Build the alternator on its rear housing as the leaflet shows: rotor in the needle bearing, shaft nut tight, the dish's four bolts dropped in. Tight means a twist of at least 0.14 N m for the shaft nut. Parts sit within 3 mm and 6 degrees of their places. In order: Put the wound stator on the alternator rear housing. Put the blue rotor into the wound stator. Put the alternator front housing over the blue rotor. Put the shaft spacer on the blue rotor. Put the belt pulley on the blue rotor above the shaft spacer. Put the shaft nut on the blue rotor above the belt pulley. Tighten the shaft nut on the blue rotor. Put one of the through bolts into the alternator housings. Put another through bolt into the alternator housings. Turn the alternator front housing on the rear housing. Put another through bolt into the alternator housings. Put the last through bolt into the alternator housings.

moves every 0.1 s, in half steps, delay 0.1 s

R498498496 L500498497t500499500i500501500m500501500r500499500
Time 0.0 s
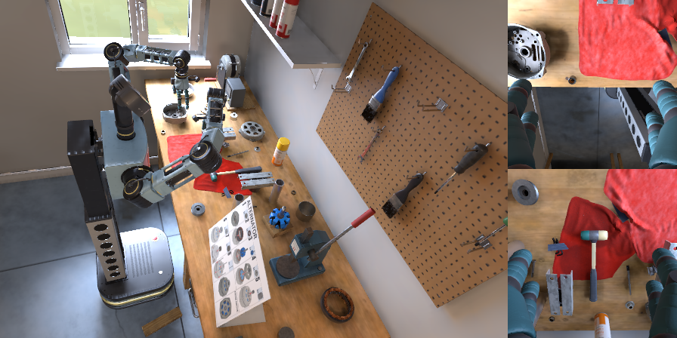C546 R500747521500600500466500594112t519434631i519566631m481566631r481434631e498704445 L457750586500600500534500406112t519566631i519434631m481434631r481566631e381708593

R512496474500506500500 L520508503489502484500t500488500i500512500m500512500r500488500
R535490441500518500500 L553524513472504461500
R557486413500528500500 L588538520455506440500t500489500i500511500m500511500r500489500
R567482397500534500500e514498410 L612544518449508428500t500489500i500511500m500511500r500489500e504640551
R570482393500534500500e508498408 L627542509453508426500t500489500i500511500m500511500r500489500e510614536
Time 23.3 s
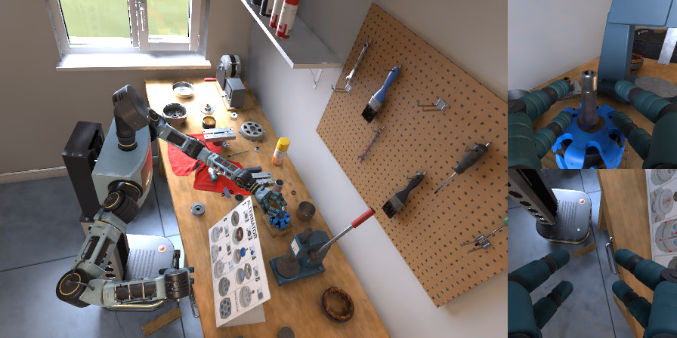C546 R487775367492587550599500515042t519471631i519529631m481529631r481471631e419753342 L590790460579511440439500420042t519529631i519471631m481471631r481529631e480784535

L526502490502500501500
hold
L503498502
hold
hold
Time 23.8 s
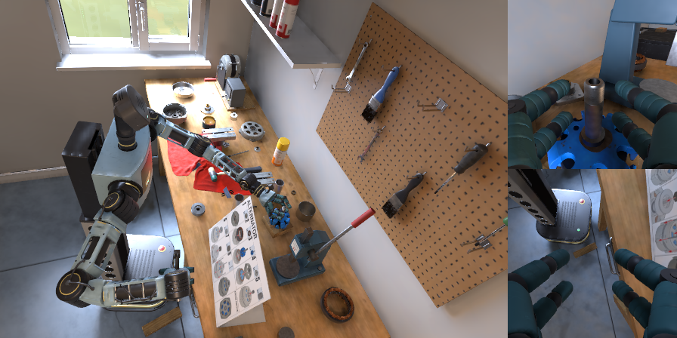C546 R487775367492586550599500515042t519471631i519529631m481529631r481471631e419753342 L594791458579512440439500420042t519529631i519471631m481471631r481529631e486775533

hold
L490498503
L486498505
L484498508
L484498508
L487498507
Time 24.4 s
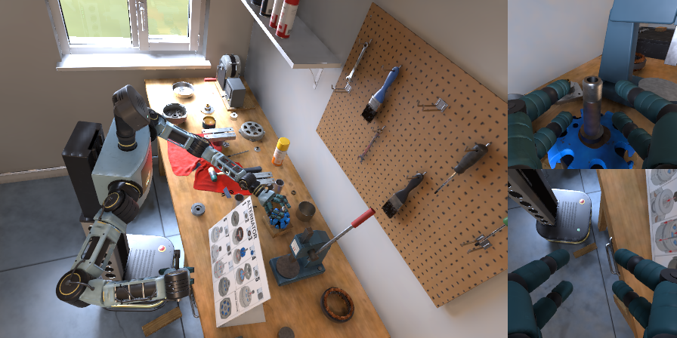C546 R487775367492586550599500515042t519471631i519529631m481529631r481471631e419753342 L593790458579512440439500421042t519529631i519471631m481471631r481529631e485777533

hold
hold
hold
hold
Lt500495500i500505500m500505500r500495500
hold
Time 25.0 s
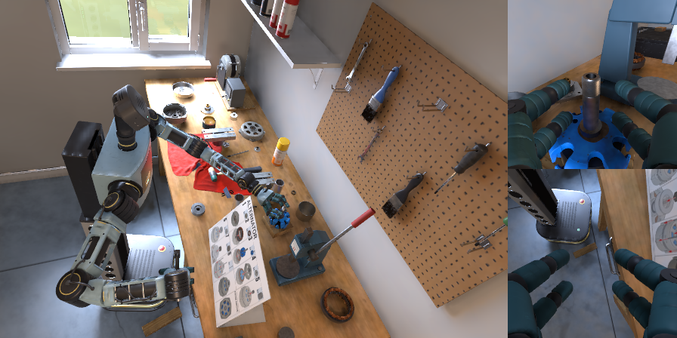C546 R487775367492586550599500515042t519471631i519529631m481529631r481471631e419753342 L592790459579512440439500421042t519529631i519471631m481471631r481529631e483779534

Lt500495500i500505500m500505500r500495500
Lt500495500i500505500m500505500r500495500
Lt500495500i500505500m500505500r500495500
Lt500495500i500505500m500505500r500495500
Lt500495500i500505500m500505500r500495500
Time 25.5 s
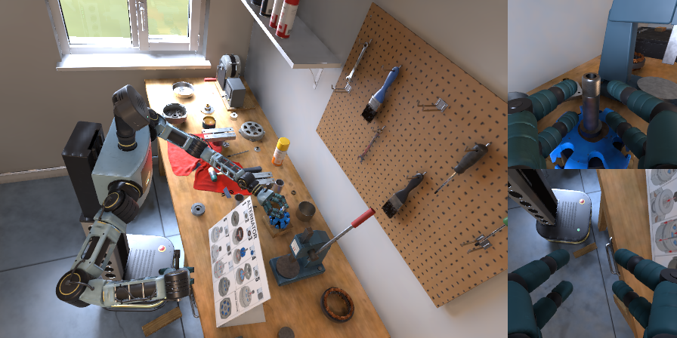C546 R487775367492586550599500515042t519471631i519529631m481529631r481471631e419753342 L592790459579512440439500421026t519521631i519479631m481479631r481521631e483779534

Lt500495500i500505500m500505500r500495500
Lt500495500i500505500m500505500r500495500
Lt500495500i500505500m500505500r500495500
Lt500495500i500505500m500501500r500495500
Lt500497500i500500499r500495500
